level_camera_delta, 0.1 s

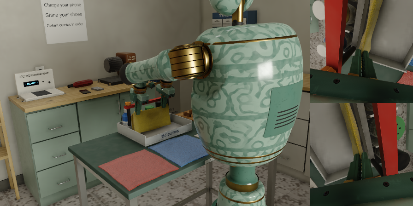R 25 469 1591, -15 97 19, -57 -25 78, 4. L -115 469 1485, -16 97 20, 57 26 -78, 4. Base. Camera 610, -1 27 96, 100 5 0

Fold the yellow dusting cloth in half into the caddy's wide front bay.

R499505502500500500499 L498505502501500500499 B500500500
